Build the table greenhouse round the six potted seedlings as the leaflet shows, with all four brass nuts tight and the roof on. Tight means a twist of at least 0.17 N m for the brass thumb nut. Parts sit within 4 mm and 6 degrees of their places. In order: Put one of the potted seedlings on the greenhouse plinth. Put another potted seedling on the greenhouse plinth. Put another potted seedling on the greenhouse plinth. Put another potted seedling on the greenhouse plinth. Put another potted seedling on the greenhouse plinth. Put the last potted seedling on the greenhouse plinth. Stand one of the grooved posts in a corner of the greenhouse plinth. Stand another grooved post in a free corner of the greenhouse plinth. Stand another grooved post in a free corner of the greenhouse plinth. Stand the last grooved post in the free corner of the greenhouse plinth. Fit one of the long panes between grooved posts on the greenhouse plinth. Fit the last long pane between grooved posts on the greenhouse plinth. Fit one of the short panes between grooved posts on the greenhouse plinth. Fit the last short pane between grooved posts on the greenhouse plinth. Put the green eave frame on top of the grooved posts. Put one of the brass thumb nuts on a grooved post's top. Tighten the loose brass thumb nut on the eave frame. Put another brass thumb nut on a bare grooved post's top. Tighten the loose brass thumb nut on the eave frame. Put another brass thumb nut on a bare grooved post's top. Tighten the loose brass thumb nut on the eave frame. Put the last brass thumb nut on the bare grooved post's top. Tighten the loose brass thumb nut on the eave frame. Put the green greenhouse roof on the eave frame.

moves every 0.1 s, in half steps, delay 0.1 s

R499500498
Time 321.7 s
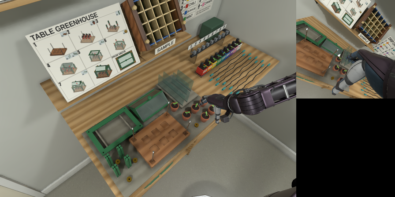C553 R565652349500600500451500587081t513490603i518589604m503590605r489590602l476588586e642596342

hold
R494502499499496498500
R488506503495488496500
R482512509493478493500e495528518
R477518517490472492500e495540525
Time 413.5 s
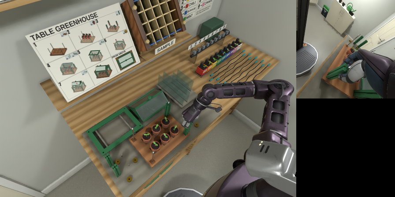C553 R555698360500600501421501438023t513520605i520556606m505557605r492536547l482535543e634638364

Rr500499505l501498505
Ri500501500r500499503l500499502
R499490498t500496500i500504500m500504500r500500502l501498503
R499466498r500501503l500499502
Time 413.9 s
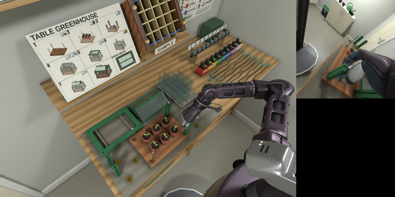C553 R555698360500600501421501438032t512517605i520562606m505561605r492534551l482533546e634638364

R496440498r500501503l501499502
R491418494
R473418484r500500501l500500501e480466506
R438444471500498500500r500499501e449458521
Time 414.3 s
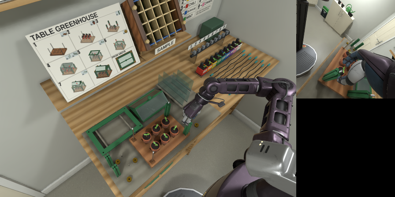C553 R553685359500600501421501438039t512514605i520565606m505565605r492535554l482532549e635636363

R410472460
R397490454500498500500l500501501
R394496454500498500500
R396498452498498501500e389474519
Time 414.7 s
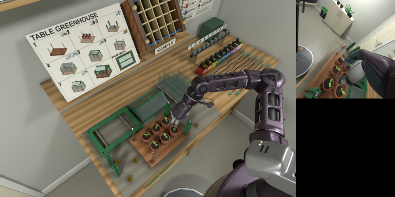C553 R536679352501600501422501437039t512513605i520565606m505565605r492534555l482533550e620628369

R396498452498498501500e390474511
R396498452e388480503
R396500452501498502500e391486496
R396502452499498503500e391492489
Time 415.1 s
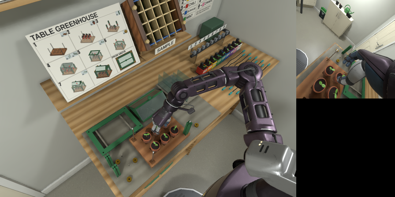C553 R515679343501600501423501436039t512513605i520565606m505565605r492534555l482533550e597623372

R396502452499498503500e391496482
R396502452e394500475
R396504452501498502500e394506468
R396506452e398512463
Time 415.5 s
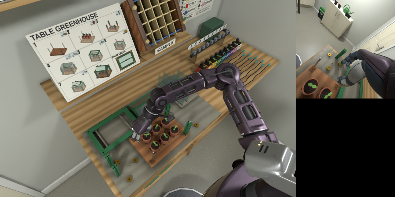C553 R495679334501600500424501435039t512513605i520565606m505565605r492534555l482533550e575622368

R396510452499498503500e399520458
R396516452e401522449
R396522452499498503500
R402532454
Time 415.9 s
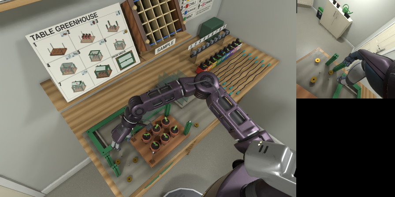C553 R474682326501600500425500434039t512513605i520565606m505565605r492534555l482533550e555625360

R413542461501498502500
R440550472e446562456
R464548485e469558474
R487536494e490544492
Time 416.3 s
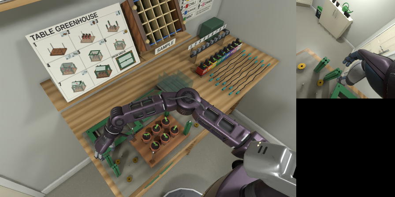C553 R459690319501600500426501432039t512513605i520565606m505565605r492534555l482533550e539635349

R496522498e496526498
hold
hold
hold
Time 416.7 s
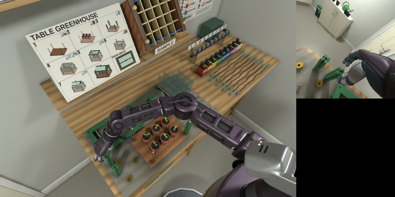C553 R457694318500600500426500433039t512513605i520565606m505565605r492534555l482533550e537641348

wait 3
R503498498
hold
hold
R502500499
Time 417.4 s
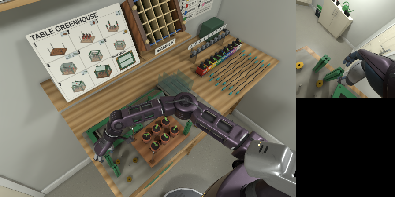C553 R458694319500600500426500433039t512513605i520565606m505565605r492534555l482533550e538641348

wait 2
R499512498500502500500t500505500i500494500m500495500
R498524501
R498532501500502500500t500505500i500493499m500495500e502542499
R499532498t500505500i500493499m500495500e504550500
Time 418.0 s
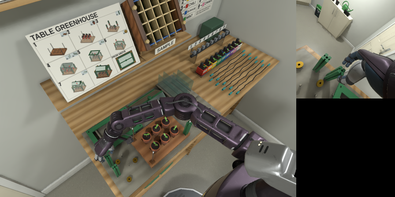C553 R458696319500600500425500433032t512516605i520561606m505561605r492534555l482533550e538643348

R501528497t500504500i500494500m500495500e504542500
R501520497t500504500i500495500m500495500e501528497
R502510499t500505500i500495500m500495500e499512498
Rt500501500i500499500m500495500
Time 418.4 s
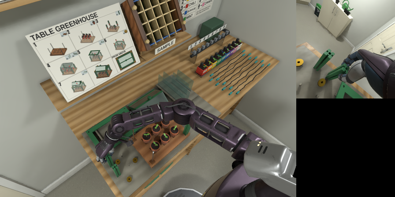C553 R457702319500600500425500434021t512521605i520554606m505555605r492534555l482533550e538651348

Rt500501500i500499500m500499500
Rt501507498i499496499m500498499
Rt501514496i499494498m500496498r500500498l500500498
Rt502517495i499492497m500493497l501500498
